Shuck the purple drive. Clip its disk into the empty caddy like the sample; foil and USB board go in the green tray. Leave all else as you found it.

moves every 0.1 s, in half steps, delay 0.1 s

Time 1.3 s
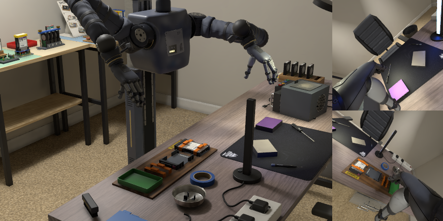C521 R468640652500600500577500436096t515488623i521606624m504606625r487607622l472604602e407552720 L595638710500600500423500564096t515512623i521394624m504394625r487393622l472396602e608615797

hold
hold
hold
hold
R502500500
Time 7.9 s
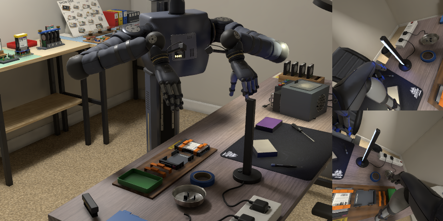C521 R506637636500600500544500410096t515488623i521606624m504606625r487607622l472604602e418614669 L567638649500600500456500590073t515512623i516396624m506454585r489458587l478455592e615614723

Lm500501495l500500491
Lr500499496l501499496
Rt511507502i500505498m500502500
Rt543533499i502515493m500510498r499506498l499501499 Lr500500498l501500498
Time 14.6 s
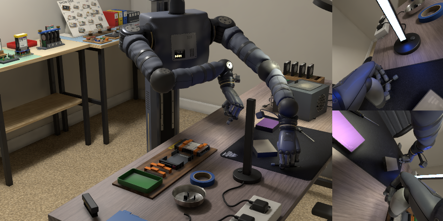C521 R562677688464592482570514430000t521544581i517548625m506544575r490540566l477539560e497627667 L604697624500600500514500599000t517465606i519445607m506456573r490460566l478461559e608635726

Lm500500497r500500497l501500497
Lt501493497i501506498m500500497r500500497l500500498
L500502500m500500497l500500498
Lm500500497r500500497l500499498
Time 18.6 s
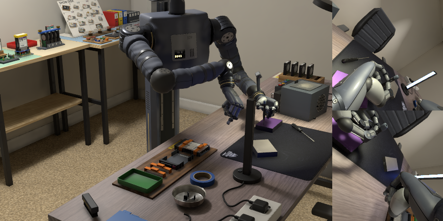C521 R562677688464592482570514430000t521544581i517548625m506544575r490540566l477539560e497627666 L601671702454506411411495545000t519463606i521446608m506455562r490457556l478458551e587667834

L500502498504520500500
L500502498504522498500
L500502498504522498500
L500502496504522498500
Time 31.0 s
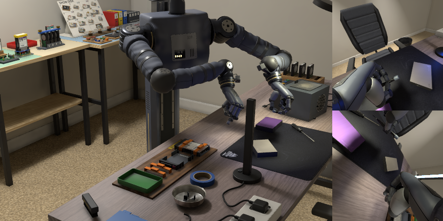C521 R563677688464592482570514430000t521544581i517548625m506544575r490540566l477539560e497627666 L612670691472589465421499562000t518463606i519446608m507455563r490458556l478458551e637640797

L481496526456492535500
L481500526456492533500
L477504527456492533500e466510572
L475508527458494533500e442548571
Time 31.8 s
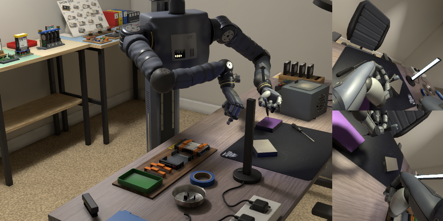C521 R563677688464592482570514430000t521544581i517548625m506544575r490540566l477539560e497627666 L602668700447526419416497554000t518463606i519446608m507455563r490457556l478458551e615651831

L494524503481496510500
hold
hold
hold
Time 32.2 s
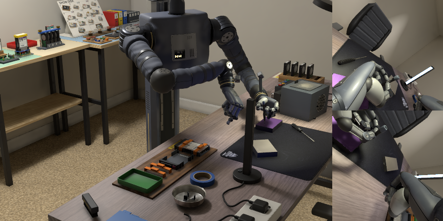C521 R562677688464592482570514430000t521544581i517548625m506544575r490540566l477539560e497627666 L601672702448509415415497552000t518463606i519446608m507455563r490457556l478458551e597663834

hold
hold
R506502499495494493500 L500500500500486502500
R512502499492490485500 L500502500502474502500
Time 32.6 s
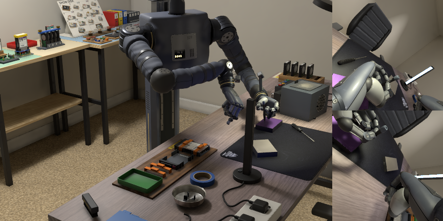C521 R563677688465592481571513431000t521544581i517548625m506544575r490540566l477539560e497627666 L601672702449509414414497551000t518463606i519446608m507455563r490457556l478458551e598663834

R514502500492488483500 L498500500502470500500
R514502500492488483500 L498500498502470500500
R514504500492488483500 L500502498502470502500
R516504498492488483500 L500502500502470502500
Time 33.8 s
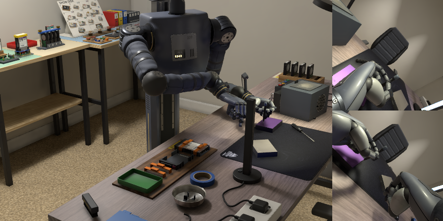C521 R574680687510592461583471453000t521544581i517548625m506544575r490540566l477539560e489629664 L602672701491511401401495509000t518464606i519446607m507455563r490457556l478458551e553677824

hold
hold
hold
L500502498
L504502498
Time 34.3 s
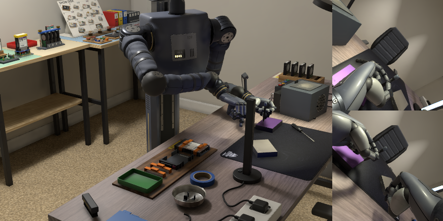C521 R574680687510592461583471453000t521544581i517548625m506544575r490540566l477539560e489629664 L602672701491511401401495509000t518464606i519446607m507455563r490457556l478458551e553677824

hold
L504502500
L502502498
L500502498
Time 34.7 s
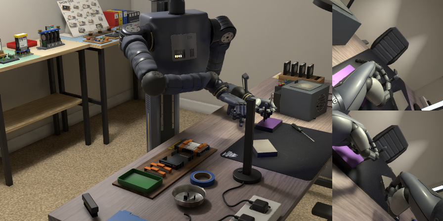C521 R574680687510592461583471453000t521544581i517548625m506544575r490540566l477539560e489629664 L603673700491511401401495509000t518464606i519446607m507455563r490457556l478458551e554677823

hold
hold
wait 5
L500502500
hold
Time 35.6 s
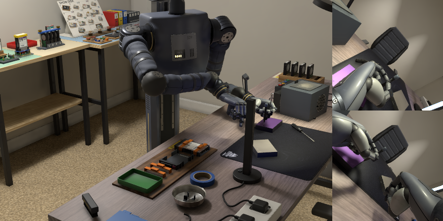C521 R574680687510592461583471453000t521544581i517548625m506544575r490540566l477539560e489629664 L603673700491511401401495509000t518464606i519446607m507455563r490457556l478458551e554677823

L500502500
L500502500
L500502500
hold
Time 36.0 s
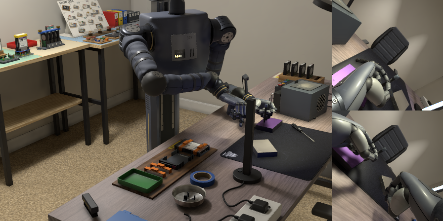C521 R574680687510592461583471453000t521544581i517548625m506544575r490540566l477539560e489629664 L603674700491511401401495509000t518464606i519446607m507455563r490457556l478458551e553677823

hold
hold
hold
hold
L500502500
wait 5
R525458509
R551418520500498498500
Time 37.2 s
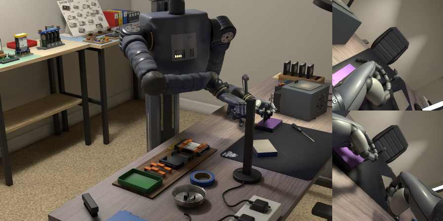C521 R574680687510592461583471453000t521544581i517548625m506544575r490540566l477539560e489629664 L603674700491511401401495509000t519464606i519446607m507455563r490457556l478458551e553677823

R566414526504494496500e552462510 Lt500493497
R568434526507488491500e537468508
R563458523514476484500e506488499
R559478519521466477500e481504492
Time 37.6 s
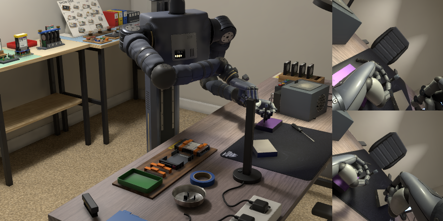C521 R588663692515592464585469456000t521544581i517548625m506544575r490540566l477539560e498622666 L603674700491511401401495509000t518464606i519446607m507455563r490457556l478458551e553677823

R559488519527462477500
R563492521529460476500
R565496521530460478500
R558498517528464481500
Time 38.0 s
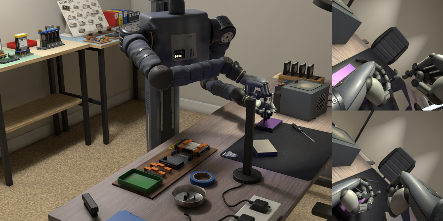C521 R602659698537592489589462474000t521544581i517548625m506544575r490540566l477539560e495624665 L603674700491511401401495509000t518464606i519446607m507455563r490457556l478458551e553677823

R537496508519478488500
hold
hold
R498502500500500498500
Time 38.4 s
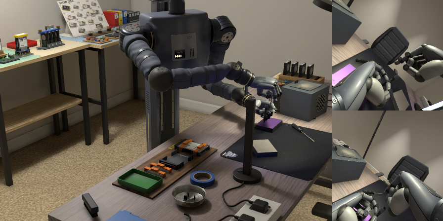C521 R611659701544589509589457483000t521544581i517548625m506544575r490540566l477539560e495625665 L603674700491511401401495509000t518464606i519446607m507455563r490457556l478458551e553677823

hold
hold
hold
Rt507507504i499511503m500500505r500500501
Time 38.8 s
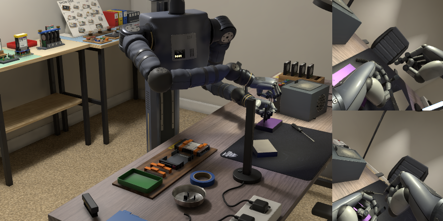C521 R610659701545589509589457484000t521544581i517548625m506544575r490540566l477539560e494626665 L603674700491511401401495509000t518464606i519446607m507455563r490457556l478458551e553677823

Rt520521508i499545502m498511531r500499515l500499506
R500500500t529534505i503574488m497554550r497525547l497507528
Rt528541496i507577469m498598526r493577546l488543543
Rt515540483i509550472m500594491r493597515l481575522
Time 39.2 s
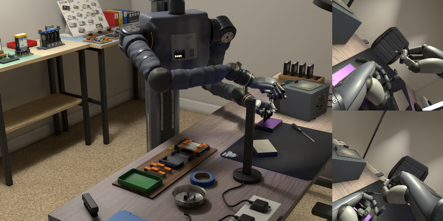C521 R610659701545589509589457483006t547571590i518606624m503577623r488551604l478541581e494626665 L603674700491511401401495509000t518464606i519446607m507455563r490457556l478458551e553677823

Rt502527484i507521483r496572485l484569497
Ri504507493l494538484
Rt497505496i502506493m501504495r500510491l501514489
R500504500t499501500i501505494r500506494l502506493
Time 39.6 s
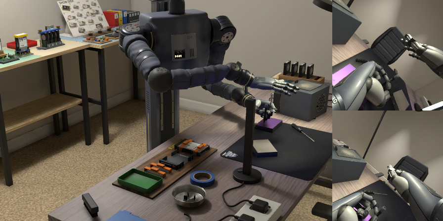C521 R610659701545589509589457484027t555604573i526639602m504652603r482640602l458618590e494626665 L603674700491511401401495509000t518464606i519446607m507455563r490457556l478458551e553677823

R500518504t500499501m500501499e500506502
R501536506t500499502i500500499l500502498
R499542506
R499544506i500500499
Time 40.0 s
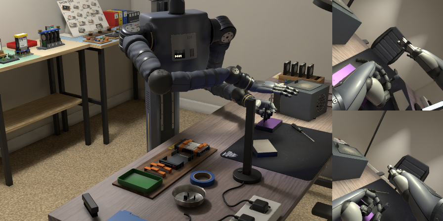C521 R610664702545589509589457483028t555604574i526639602m504653602r482645597l460623585e495628666 L603674700491511401401495509000t518464606i519446607m507455563r490457556l478458551e553677823

R499544506i501504495
R499542508
R499542508
R501540506i500504495
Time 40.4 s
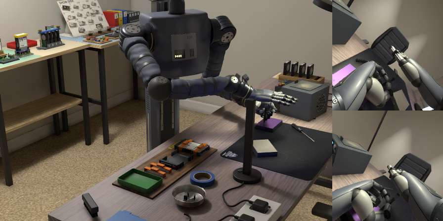C521 R610673704545589509589457484028t555604575i527640602m504653602r482645597l460623585e494636669 L603674700491511401401495509000t518464606i519446607m507455563r490457556l478458551e553677823

R500524504
hold
hold
hold
R500504500
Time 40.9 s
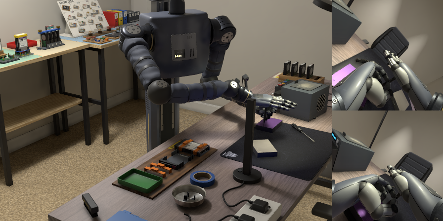C521 R610678704545589509589457484028t555604575i526641601m504653602r482645597l460623585e493640671 L603674700491511401401495509000t518464606i519446607m507455563r490457556l478458551e553677823

R500508500
R500510500
R500510500
R500508502
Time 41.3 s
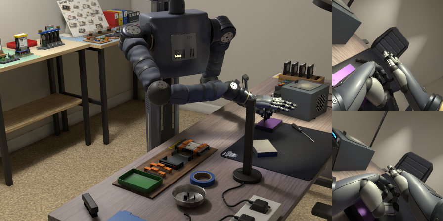C521 R610679704545589509589457484028t555604575i526641601m504653602r482645597l460623585e493641671 L603674700491511401401495509000t518464606i519446607m507455563r490457556l478458551e553677823

R500508502
R500508500 L500502500
R500510500e500498500
R498512502
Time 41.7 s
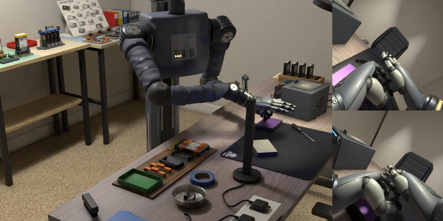C521 R610681705545589509589457484028t555604575i526641601m504653602r482645597l460623585e493642672 L603674700491511401401495509000t518464606i519446607m507455563r490457556l478458551e553677823

R498514502
L502502502
Lt499493496i501506496
hold
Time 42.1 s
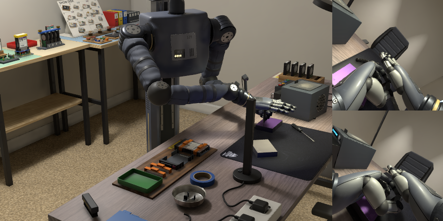C521 R610682705545589509589457484028t555604575i526641601m504653602r482645597l460623585e494641672 L602674700490511401401495509000t518464606i519447607m507455563r490457556l478458551e552677823

R500510500
hold
hold
R500512500504500498500 L502502498504500500500
R500514498507500495500 L500504496508500497500
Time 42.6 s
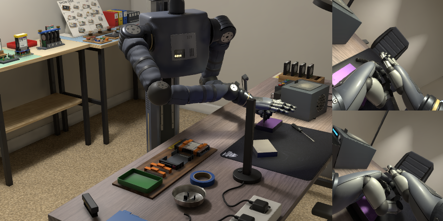C521 R610682705545589508589457484028t555604575i526641601m504653602r482645597l460623585e494641672 L602674700491511401401495509000t518464606i519447607m507455563r490457556l478458551e552677823

R500516498509500493500 L500504496507500495500e512504501
R500520498507502495500 L500504496507500495500
R500520500506502497500
hold
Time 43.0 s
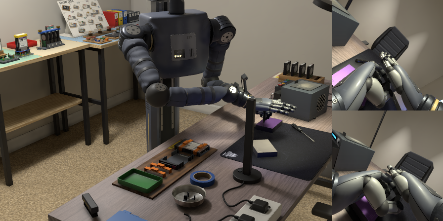C521 R610682705548587512587455482028t555604575i526641601m504653602r482645597l460623585e492643672 L602674699491515402400497509000t518464606i519447607m507455563r490457556l478458551e555677823

hold
R500522502506500497500 L502504498504500498500
R500524500507500495500 L500504496507500495500
R502526500509500493500 L500504496507500495500e516500500
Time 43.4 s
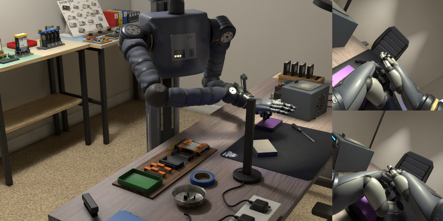C521 R610682705549586515587454481028t555604575i526641601m504653602r482645597l460623585e491644672 L602675699491519402400499509000t518464606i519446607m507455563r490457556l478458551e556678823

R502528500509502493500 L500504496505500495500
L500504498504500498500e512500501
hold
hold
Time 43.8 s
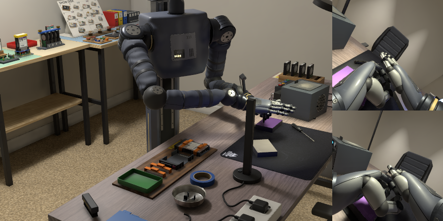C521 R610682704551584518585452479028t555604575i526641601m504653602r482645597l460623585e489646673 L601675698492523403400502508000t518464606i519446607m507455563r490457556l478458551e559678823

hold
R503528508506500497500 L502502498502500500500
R503528508507500495500 L500502496506500497500e520500502
R505530507507500495500 L500502496506500497500e527500503
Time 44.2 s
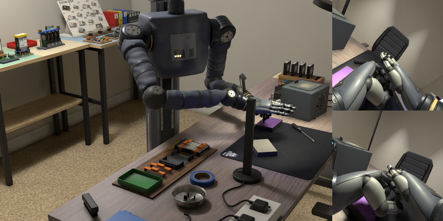C521 R610682704552583520585452478028t555604575i526641601m504653602r482645597l460623585e489646673 L601675698492524403400502508000t518464606i519446607m507455563r490457556l478458551e559678823

R505530509507500495500 L500502496506500497500e522500501
Le512500501
R503530510 L500502498
hold
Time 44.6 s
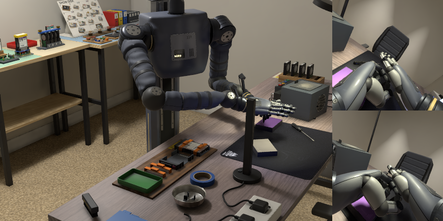C521 R610682704553582522584451477028t555604575i526641601m504653602r482645597l460623585e488647673 L601675698493528404400504508000t517463605i519446607m507455563r490457556l478458551e564678823

hold
hold
hold
hold
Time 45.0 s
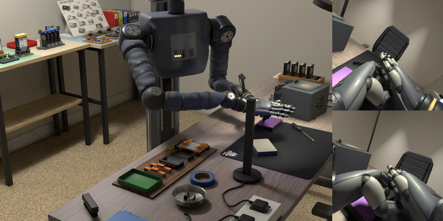C521 R610682703553581523584451477028t555604575i526641601m504653602r482645597l460623585e488647673 L601676698493528404400504508000t517463605i519446607m507455563r490457556l478458551e564678823

hold
hold
hold
hold
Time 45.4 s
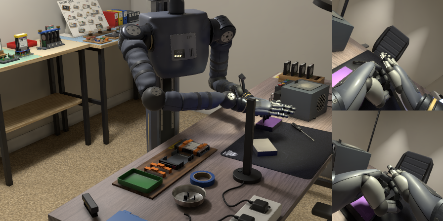C521 R610682703553581523584451477028t555604575i526641601m504653602r482645597l460623585e488647673 L601676698493528404400504508000t517463605i519446607m507455563r490457556l478458551e564678823

hold
hold
hold
Lt501494498i502508496
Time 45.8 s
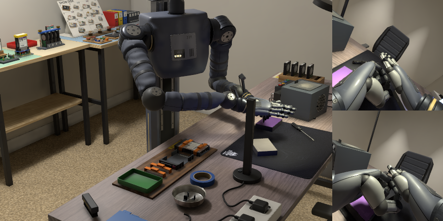C521 R610682703553581523584451477028t555604575i526641601m504653602r482645597l460623585e488647673 L601676698493528404400504508000t517463605i519446607m507455563r490457556l478458551e564678823

hold
hold
hold
hold
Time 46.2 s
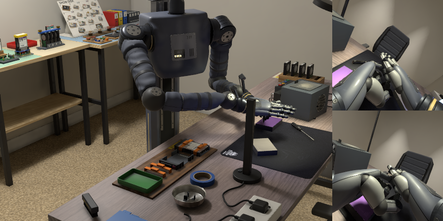C521 R610683703553581523584451477028t555604575i526641601m504653602r482645597l460623585e488648673 L601676698493528404400503508000t517463605i521446607m507455563r490457556l478458551e564678823

hold
hold
hold
hold
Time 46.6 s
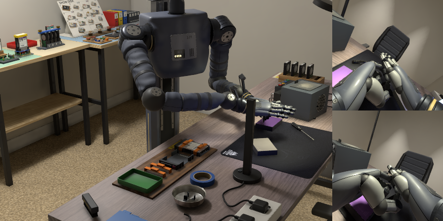C521 R610683703553581523584451477028t555604575i526641601m504653602r482645597l460623585e488648673 L601676698493528404400503508000t517463605i521446607m507455563r490457556l478458551e564678823

hold
hold
hold
hold
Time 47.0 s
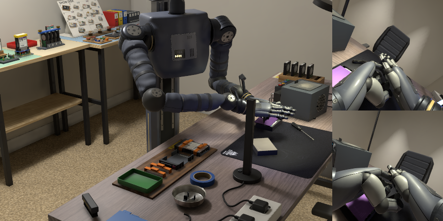C521 R610684704554581523584451477028t555604575i526641601m504653602r482645597l460623585e488649674 L601676698493528404400503508000t516463605i522446607m507455563r490457556l478458551e564678823

Lt503494498
hold
hold
hold
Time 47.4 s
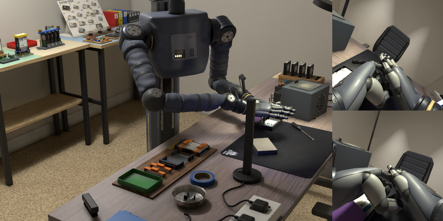C521 R610684704554581523584451476028t555604575i526641601m504653602r482645597l460623585e488649674 L601676698493528404400503508000t516463605i522446607m507455563r490457556l478458551e564678823

hold
hold
R501498506 Lt504494499i499508495
R500484500
R499470494
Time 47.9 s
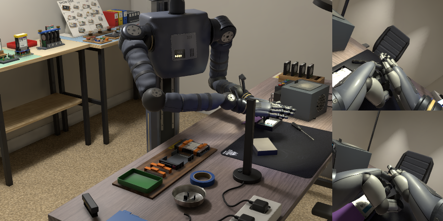C521 R610683704554581523584451477028t555604575i526641601m504653602r482645597l460623585e488649674 L601676698493528404400503508000t517463606i520446607m507455563r490457556l478458551e564678823

R496460486
R494450485 L500496500
R494442481 L500494498
R496438480 L500490496
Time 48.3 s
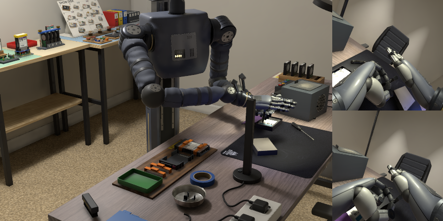C521 R610674701554581523584451476028t555604575i526641601m504653602r482645597l460623585e487643670 L601675697493527404400503508000t518464607i519446607m507455563r490457556l478458551e564678823

R495438478e497444472 L497486494
R493438479e495440472 L497482492
R494442483e497446478 L497478492
R496452486e496458484 L497476492t502493496i501507496
